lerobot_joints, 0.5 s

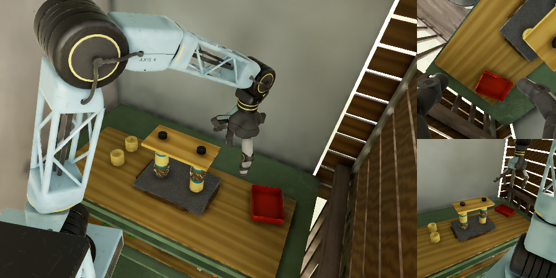R joints 75 9 29 108 -5 64 -67, 418 -410 394, 0 0 -100, 92 40 0, 101, tips 0 -68 176, 30 122 160, 0 56 178, -30 122 160. Torso joints 530. Camera -344 -345 1062, 77 3 -64, 13 -98 12
{"j1.pos": 75.3, "j2.pos": 9.3, "j3.pos": 29.4, "j4.pos": 108.3, "j5.pos": -5.0, "j6.pos": 64.0, "j7.pos": -67.3, "grip.pos": 66, "thumb_x.pos": 0.0, "thumb_y.pos": -67.9, "thumb_z.pos": 176.3, "index_x.pos": 30.3, "index_y.pos": 121.8, "index_z.pos": 159.6, "middle_x.pos": 0.0, "middle_y.pos": 56.4, "middle_z.pos": 178.0, "ring_x.pos": -30.3, "ring_y.pos": 121.8, "ring_z.pos": 159.6, "t1.pos": 530.4}

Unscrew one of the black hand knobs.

{"j1.pos": 67.8, "j2.pos": 11.0, "j3.pos": 29.5, "j4.pos": 108.3, "j5.pos": -5.5, "j6.pos": 62.5, "j7.pos": -19.9, "grip.pos": 45, "thumb_x.pos": 0.0, "thumb_y.pos": -51.8, "thumb_z.pos": 176.2, "index_x.pos": 30.3, "index_y.pos": 124.4, "index_z.pos": 157.1, "middle_x.pos": 0.0, "middle_y.pos": 40.9, "middle_z.pos": 178.0, "ring_x.pos": -30.3, "ring_y.pos": 124.4, "ring_z.pos": 157.1, "t1.pos": 530.3}
